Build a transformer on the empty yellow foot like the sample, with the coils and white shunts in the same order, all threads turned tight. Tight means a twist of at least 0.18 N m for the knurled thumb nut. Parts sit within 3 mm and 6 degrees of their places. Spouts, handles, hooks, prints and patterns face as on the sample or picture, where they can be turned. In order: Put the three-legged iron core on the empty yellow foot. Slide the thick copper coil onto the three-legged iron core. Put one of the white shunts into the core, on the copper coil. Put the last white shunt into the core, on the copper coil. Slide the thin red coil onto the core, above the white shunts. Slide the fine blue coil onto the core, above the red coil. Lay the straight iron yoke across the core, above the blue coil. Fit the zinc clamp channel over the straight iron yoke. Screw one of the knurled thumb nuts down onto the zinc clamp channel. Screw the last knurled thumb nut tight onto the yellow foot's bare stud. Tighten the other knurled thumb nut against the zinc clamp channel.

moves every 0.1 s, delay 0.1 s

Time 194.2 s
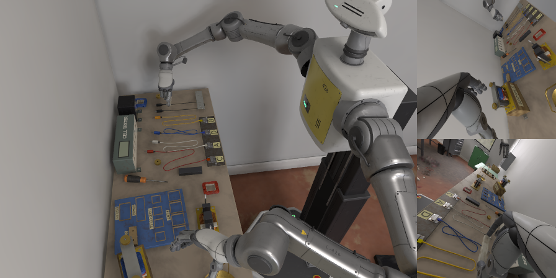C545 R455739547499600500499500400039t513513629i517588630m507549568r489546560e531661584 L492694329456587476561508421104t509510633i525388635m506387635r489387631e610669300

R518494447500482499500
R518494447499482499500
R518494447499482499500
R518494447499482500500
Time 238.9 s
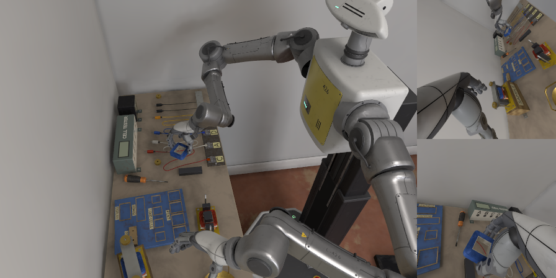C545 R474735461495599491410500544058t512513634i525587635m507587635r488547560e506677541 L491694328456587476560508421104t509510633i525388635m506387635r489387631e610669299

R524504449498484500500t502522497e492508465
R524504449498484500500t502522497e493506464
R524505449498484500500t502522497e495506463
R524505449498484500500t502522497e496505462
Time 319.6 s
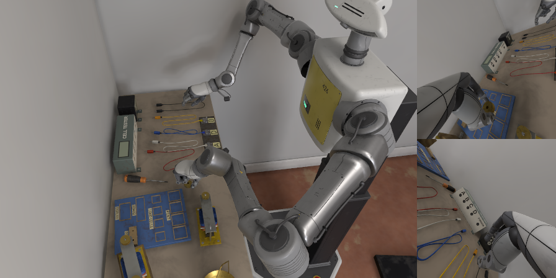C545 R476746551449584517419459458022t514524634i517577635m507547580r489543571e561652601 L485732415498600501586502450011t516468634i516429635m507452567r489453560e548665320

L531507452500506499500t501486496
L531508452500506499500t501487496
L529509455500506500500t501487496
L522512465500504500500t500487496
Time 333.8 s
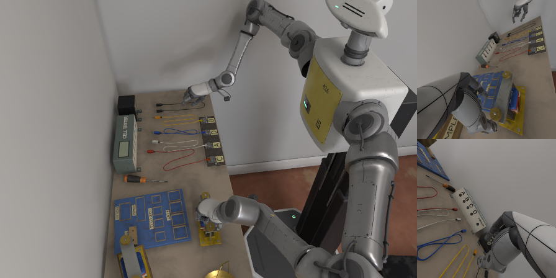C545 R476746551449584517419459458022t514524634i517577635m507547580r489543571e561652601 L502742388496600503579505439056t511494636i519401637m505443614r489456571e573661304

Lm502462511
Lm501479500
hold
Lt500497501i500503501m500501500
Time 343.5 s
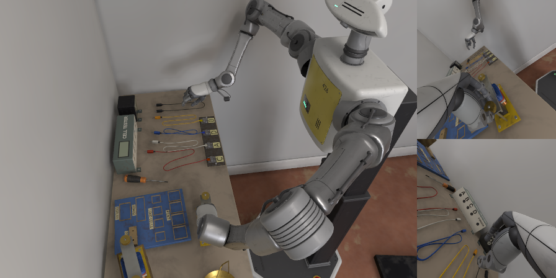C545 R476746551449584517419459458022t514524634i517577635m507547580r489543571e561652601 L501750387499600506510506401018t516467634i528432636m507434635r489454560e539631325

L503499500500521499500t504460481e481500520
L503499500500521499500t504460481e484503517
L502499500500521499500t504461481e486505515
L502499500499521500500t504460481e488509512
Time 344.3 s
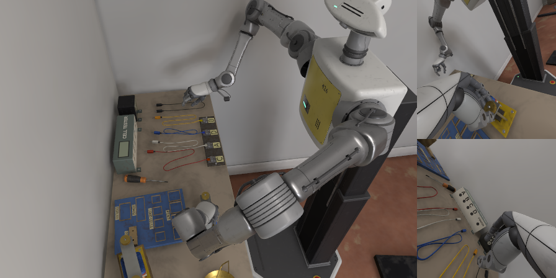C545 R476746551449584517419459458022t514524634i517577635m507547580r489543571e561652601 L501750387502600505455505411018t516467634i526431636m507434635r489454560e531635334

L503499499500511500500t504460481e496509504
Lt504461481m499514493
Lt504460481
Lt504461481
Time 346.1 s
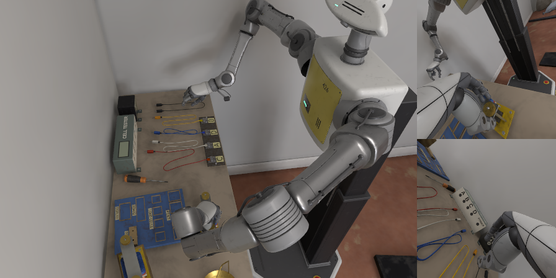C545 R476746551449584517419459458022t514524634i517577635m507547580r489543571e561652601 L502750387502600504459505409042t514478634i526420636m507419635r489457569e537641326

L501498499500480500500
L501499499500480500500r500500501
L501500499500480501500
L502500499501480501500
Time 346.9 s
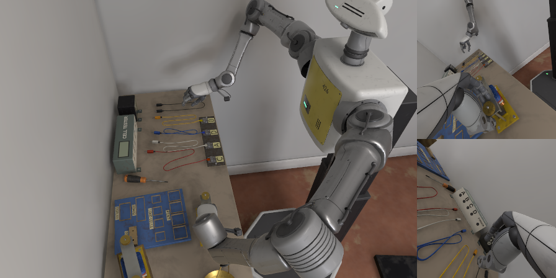C545 R476746551449584517419459458022t514524634i517577635m507547580r489543571e561652601 L502750387500600505516505401042t514478634i526420636m507420635r489457571e549642316

L502500500500489501500
hold
hold
hold
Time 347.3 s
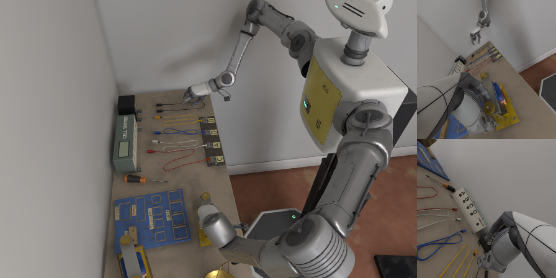C545 R476746551449584517419459458022t514524634i517577635m507547580r489543571e561652601 L502750387498600505529505404042t514478634i526420636m507420635r489457571e551643314

Lt500497500i500503500m500502500
Lt501495500i500505500m500505500
Lt501495500i500505500
Lt501495500i500505500m500505500
Lt501496500i500505500m500505500
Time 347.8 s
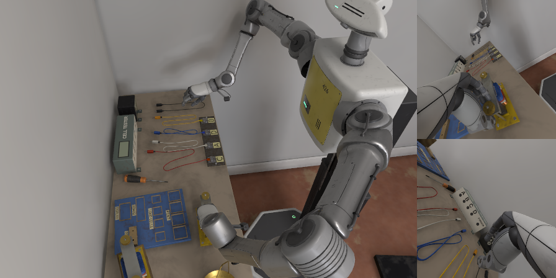C545 R476746551449584517419459458022t514524634i517577635m507547580r489543571e561652601 L502750387498600505528505404032t515474634i526425636m507425635r489457571e551643314

Lt501496500i500505500m500505500
Lt501496500i500506500m500505500
L501499499t501496500i500501500m499500500
Lt500499500
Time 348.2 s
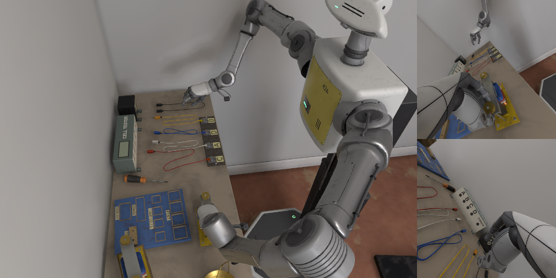C545 R476746551449584517419459458022t514524634i517577635m507547580r489543571e561652601 L502750387498600505528505404024t515469634i526430636m507429636r489457571e551643314

Lt501489497i499508498m499506498r500500499
Lt503474491i498517495m500514495r500500497
Lt505461482i496524491m499521491
Lt505461481i496524491r500500497
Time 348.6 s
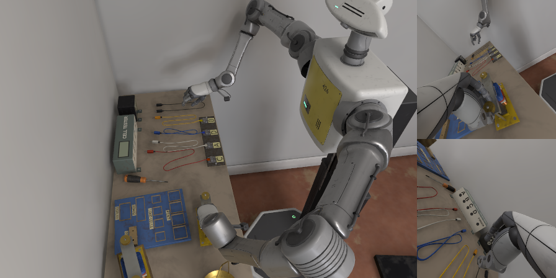C545 R476746551449584517419459458022t514524634i517577635m507547580r489543571e561652601 L502750387498600505528505404020t516467634i527431636m507431635r489456569e551643314

Lt505460481i496524491m499520491r500500497
Lt505461481i496525490m500519491r500500497
Lt504461481i495524491r500500497
Lt504461481i494523491r500499497
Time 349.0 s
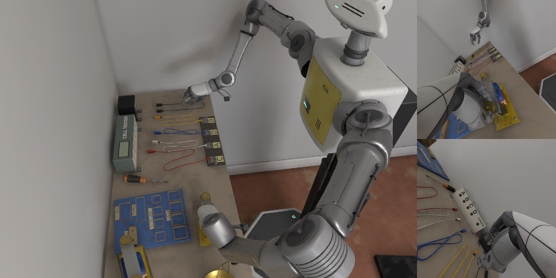C545 R476746551449584517419459458022t514524634i517577635m507547580r489543571e561652601 L502750387498600505528505404017t516466634i528432636m505432635r489456566e551643314

L501499500500501500500t504461481r500499497
L501499500500504500500t504461481r500499497
L501499499500509500500t504461481r500499498
L501499499500514500500t504461481r500499498
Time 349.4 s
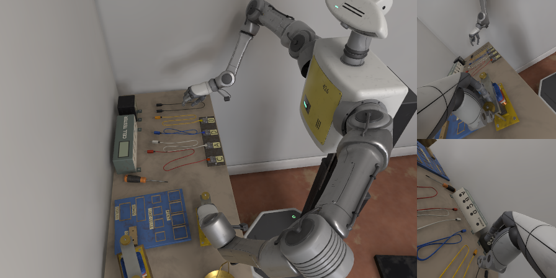C545 R476746551449584517419459458022t514524634i517577635m507547580r489543571e561652601 L502750387499600505524505403018t516466634i526432636m505432635r489455562e550642315

L501499500500517500500t504461481r500499499
L501499500500519500500t504461481i496524490r500499499
L501499500500520500500t504461481
L501499500500521500500t504462481
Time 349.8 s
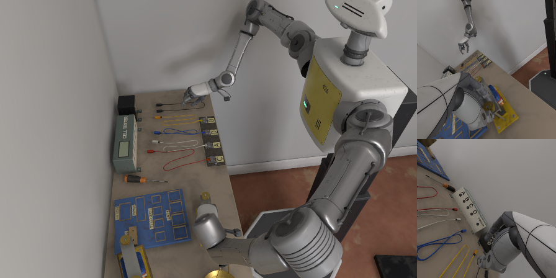C545 R476746551449584517419459458022t514524634i517577635m507547580r489543571e561652601 L502750387500600505499505400017t516465633i526432636m504432635r489454560e545642319

L501499501500520500500t503462481
L501499501500515500500t503462481
L501499501500510500500t503462481
L502499501500508500500t503462482i495524490
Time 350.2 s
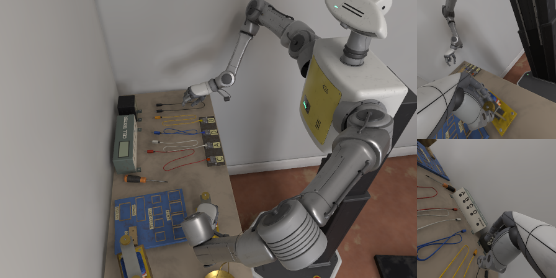C545 R476746551449584517419459458022t514524634i517577635m507547580r489543571e561652601 L502750386501600506477506403017t516465633i527432636m504433635r489454560e540642323

L502499501500508500500t503462482
L502499501500508500500t503462482
L501499501500508500500t502462482
L501499500500500500500t502462482
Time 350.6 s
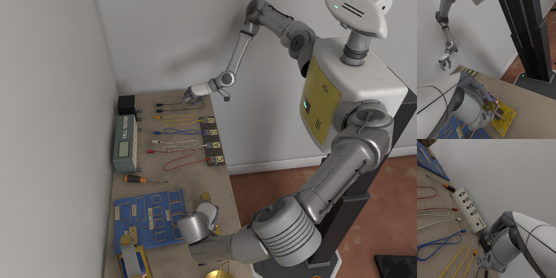C545 R476746551449584517419459458022t514524634i517577635m507547580r489543571e561652601 L502750386502600506468506406017t516465633i526432636m503433635r489454560e538642325

Lt502462482
Lt502462482
Lt502462482m502519491
Lt502462482
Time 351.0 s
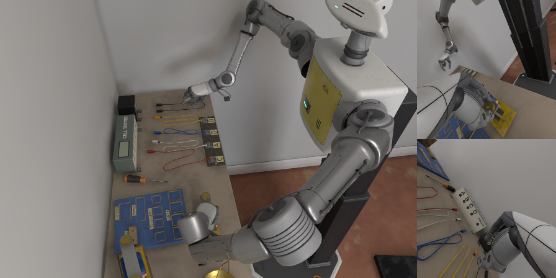C545 R476746551449584517419459458022t514524634i517577635m507547580r489543571e561652601 L502750387502600506470506405017t516465633i526432636m504432635r489454560e539642324

Lt501466485i496522491m502518491
L501499501t500484495i498510497m501508497
L501499502t500501500i499500500m499500500
L500499502499501500500i500499500m500499500
L500499501m500499500
Lt500499500i500499500m500498500
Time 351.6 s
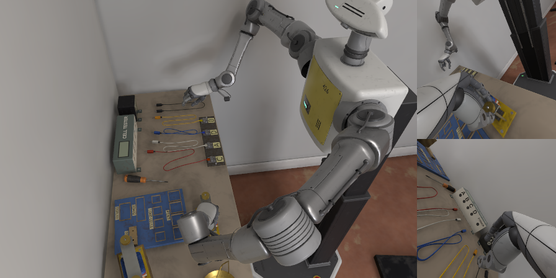C545 R476746551449584517419459458022t514524634i517577635m507547580r489543571e561652601 L502750387502600505469505405021t515468634i526430636m503432635r489454560e538642325

Lt500500499i500498500m500497500
Lt500501499i500498500m500497500r500501501
Lt499504499i500496499m500495500r500501502
Lt499507500i499494499m502492500r500501506
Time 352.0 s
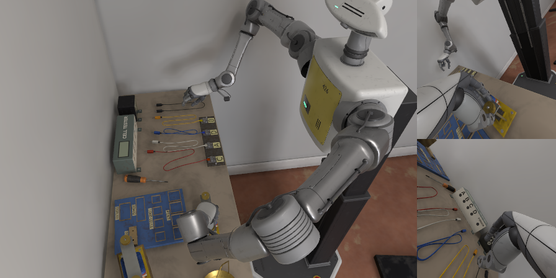C545 R476746551449584517419459458022t514524634i517577635m507547580r489543571e561652601 L501750387502600505469505405025t515470633i526428636m503429635r489454561e538642325

Lt499508501i499494500r500501506
Lt499504500m503496500r500501506
Lt500501500r500501505
Lr500501504
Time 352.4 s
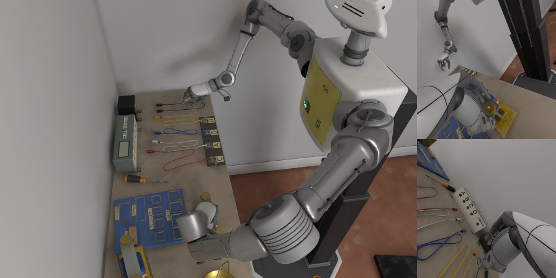C545 R476746551449584517419459458022t514524634i517577635m507547580r489543571e561652601 L501750387502600505469505405039t514477634i525422636m506421635r489456568e538642325

L501496499
L501490500
L501484500
L502481500500498500500
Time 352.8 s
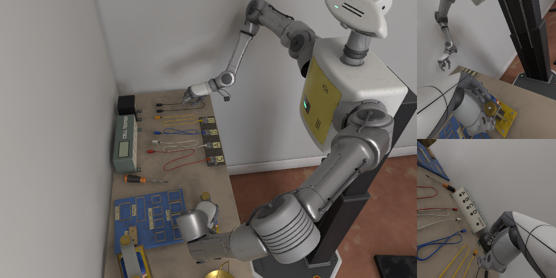C545 R476746551449584517419459458022t514524634i517577635m507547580r489543571e561652601 L501748387502600505469505405039t514477634i525422636m507421635r489457571e539639325

L502484505500490500500
L500489511500478500500
L500495516501469500500
L499497517501466501500
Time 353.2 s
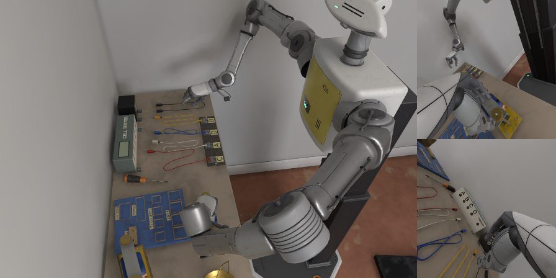C545 R476746551449584517419459458022t514524634i517577635m507547580r489543571e561652601 L501742390501600504490505401039t514477634i525422636m507421635r489457571e543635321

L500498517500465501500
L500498518500464501500
L500499518500464501500
L499499518501465501500
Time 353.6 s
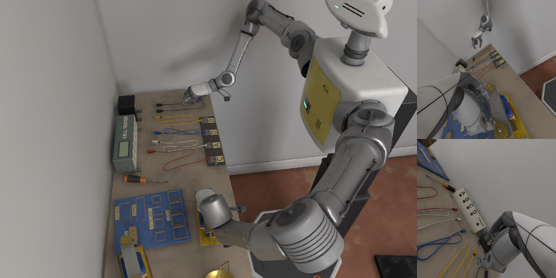C545 R476746551449584517419459458022t514524634i517577635m507547580r489543571e561652601 L500741398498600504540505408039t514477634i525422636m507421635r489457571e547637318

L499499519501465501500
L500500518500465500500
L500500518500465500500
L500501519500464501500e478525520
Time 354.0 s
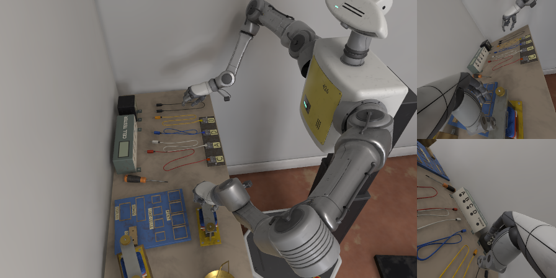C545 R476746551449584517419459458022t514524634i517577635m507547580r489543571e561652601 L499741406497600503579504439039t514477634i525422636m507421635r489457571e543644320

L500501519499464501500
L499501519499465501500
L499501519499465501500e470528537
L500501519499465501500e470527541
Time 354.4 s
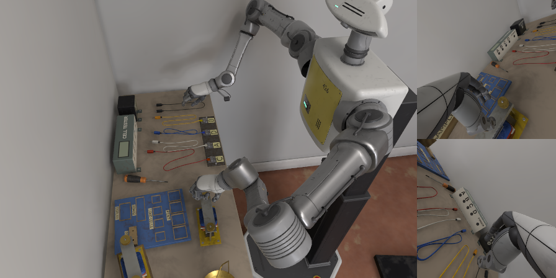C545 R476746551449584517419459458022t514524634i517577635m507547580r489543571e561652601 L498742414496600501599505486039t514477634i525422636m507421635r489457571e533655332

L500501517499470500500e475523539
L501501512499477500500e483519531
L501500507499486501500e490512519
Le495505510
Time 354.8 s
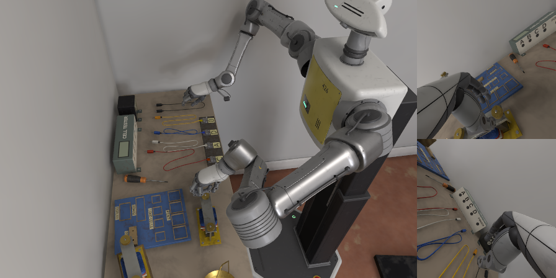C545 R476746551449584517419459458022t514524634i517577635m507547580r489543571e561652601 L498742420496600499597505525039t514477634i525422636m507421635r489457571e525662344

hold
L502500499500500500500
hold
L501500500
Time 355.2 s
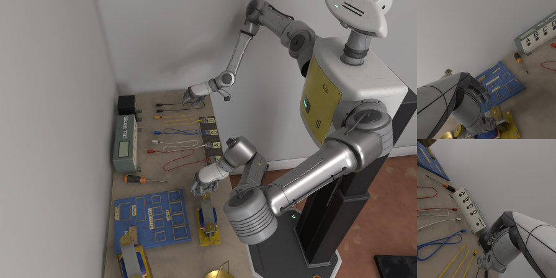C545 R476746551449584517419459458022t514524634i517577635m507547580r489543571e561652601 L498742420495600498596505527039t514477634i525422636m507421635r489457571e525663345

L501502499
L501506499
L501509499
L501510499
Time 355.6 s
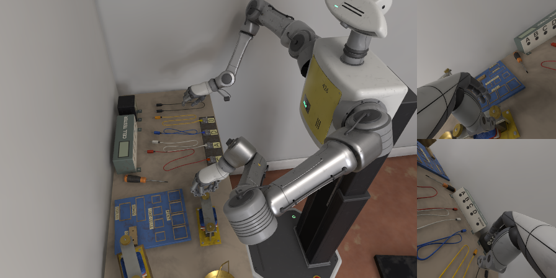C545 R476746551449584517419459458022t514524634i517577635m507547580r489543571e561652601 L498744420495600498596505527039t514477634i525422636m507421635r489457571e525664345

L501510499
L502509499
L502508499
L501506499
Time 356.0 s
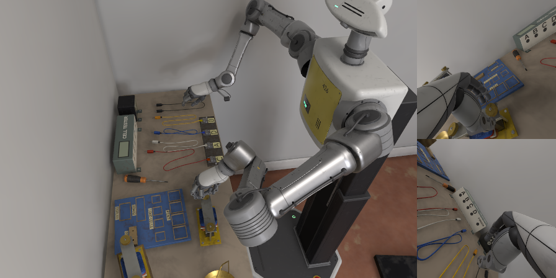C545 R476746551449584517419459458022t514524634i517577635m507547580r489543571e561652601 L498748420495600498596505527039t514477634i525422636m507421635r489457571e526668345

L501504499
L501502499
hold
hold
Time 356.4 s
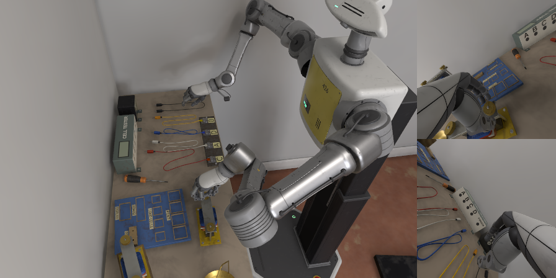C545 R476746551449584517419459458022t514524634i517577635m507547580r489543571e561652601 L498750420495600498596505527039t514477634i525422636m507421635r489457571e526669346

Lt500501501i500499500
hold
Li500501499
Lt501496500i500505500m500503501
Lt501494500i500505500m500504501
Lt501494500i500504500m500505500
Lt501495500i500505500m500506500
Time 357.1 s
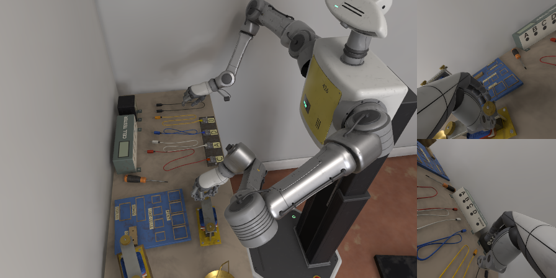C545 R476746551449584517419459458022t514524634i517577635m507547580r489543571e561652601 L498750420495600498596505527032t515473634i525426636m507424636r489457571e526669346

Lt501495500i500505500m500506500
Lt501495500i500505500m500505500
Lt500500499m500506500
Lt501491498i499505499m500505498
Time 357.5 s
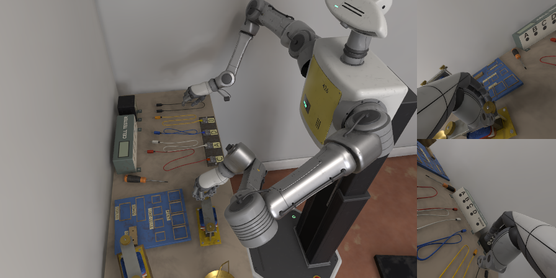C545 R476746551449584517419459458022t514524634i517577635m507547580r489543571e561652601 L498750420495600498596505527023t515470634i526430636m507431636r489457571e526669346

Lt503475491i498512496m500512494r500500497
Lt505460483i497519493m499518491
Lt505458480i497521492m499519490r500500497
Lt505459481i497522492m499520491r500500497
Lt505460481r500500497
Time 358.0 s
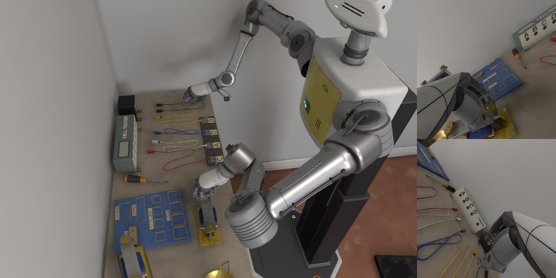C545 R476746551449584517419459458022t514524634i517577635m507547580r489543571e561652601 L498750420495600498596505527019t516467634i525431635m507432635r489457568e526669345

Lt505460481r500500497
Lt505460481i497522491m498520490r500499497
L501499500500502500500t505460481r500499497e498495500
L501499500500506500500t505460481r500499497
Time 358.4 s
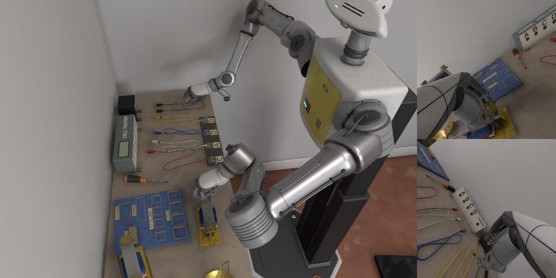C545 R476746551449584517419459458022t514524634i517577635m507547580r489543571e561652601 L498750420495600498596505527019t516467634i526431635m508432635r489456564e526668345

L501499500500511500500t505460480r500499498
L501499500501516500500t505460480
L501499500501519500500t505460481r500498499e505486487
L501499500500520500500t505460481
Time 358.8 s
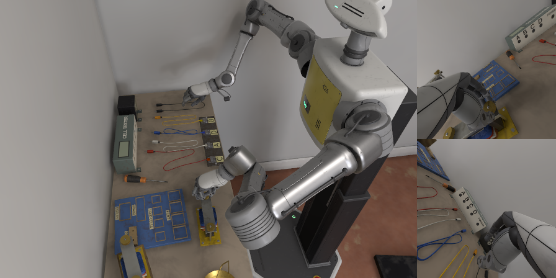C545 R476746551449584517419459458022t514524634i517577635m507547580r489543571e561652601 L498750420495600499599505510019t516467634i526431635m508432635r489455561e528664341

L501499500500520500500t505460481
L501499500501520500500t505460481
L501499500501520500500t505460481e506486488
L501499500501520500500t505460481
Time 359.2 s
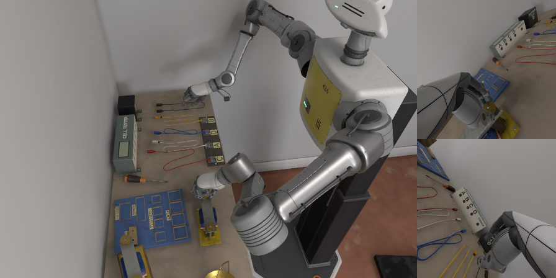C545 R476746551449584517419459458022t514524634i517577635m507547580r489543571e561652601 L497750420495600500598505481019t516467634i526431635m508432635r489453560e530658336

L501499500500520500500t505460481
L501499500500520500500t505460481
L501499500500519500500t505460481e503488494
L501499500501519500500t505460481
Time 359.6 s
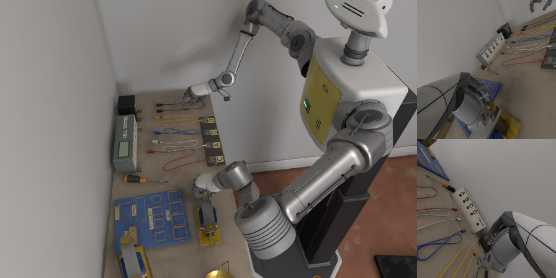C545 R476746551449584517419459458022t514524634i517577635m507547580r489543571e561652601 L497750420495600501589505454019t516467634i526432635m508433635r489453560e532653332

L501499500501520500500t505460481
L501499500501520500500t505460481
L501499500500519500500t505460481
L501499500500519500500t505460481
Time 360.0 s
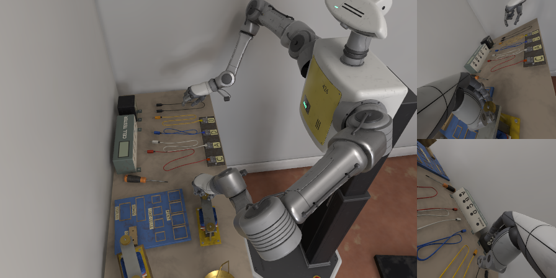C545 R476746551449584517419459458022t514524634i517577635m507547580r489543571e561652601 L497750420496600503572505431018t516467634i526432635m508433635r489453560e533650330

L501499500500520500500t505460481
L501499500501520500500t505460481m498519491
L501499500501520500500t505460481
L501499500500519500500t505460481
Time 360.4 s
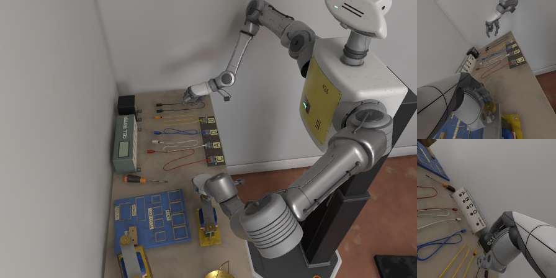C545 R476746551449584517419459458022t514524634i517577635m507547580r489543571e561652601 L497750420497600504550505413018t516467634i526431635m507433635r489453560e533647331

L501499500500519500500t505460481m499518491
L501499500500520500500t505460481
L501499500500520500500t505460481
L501499500500520500500t505460481
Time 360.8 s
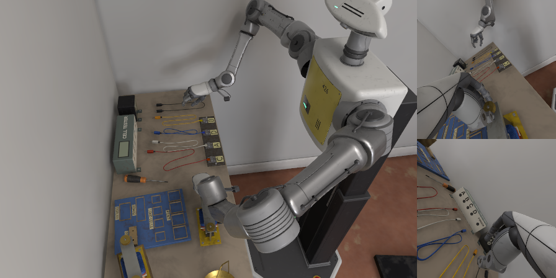C545 R476746551449584517419459458022t514524634i517577635m507547580r489543571e561652601 L497750420498600505523505403018t516467634i526431635m505434635r489453560e530645334

L501499500500520500500t505460481
Re498501499 L501499500500520500500t505460481e492503511
L501499500500519500500t505460481
L501499500500519500500t505460481i496522491
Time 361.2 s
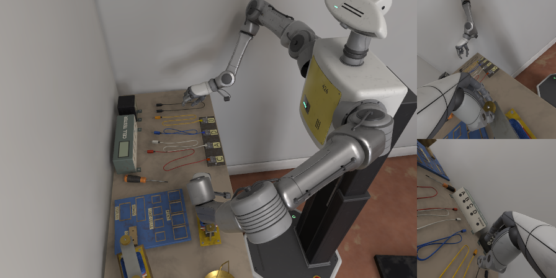C545 R476746551449584517419459458022t514524634i517577635m507547580r489543571e561652601 L497750420500600505495505400018t516467634i526431635m505434635r489453560e527645338

L501499500500520500500t505460481
L501499500500520500500t505460481i497523491
L501499500500520500500t505460481m501516492
L501499500500520500500t504460481
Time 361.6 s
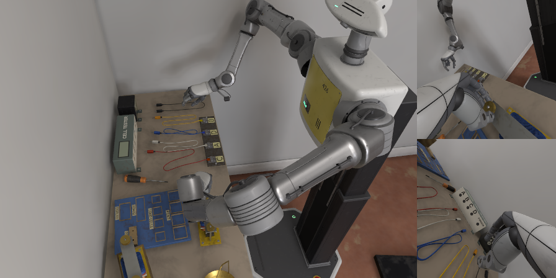C545 R476746551449584517419459458022t514524634i517577635m507547580r489543571e561652601 L497750420501600505468505405018t516467634i525431635m505434635r489453560e524646343

L502499500500520500500t504460481
L502499499500520500500t504460481
L502499499500520500500t504460481
L502499500500520500500t504460481
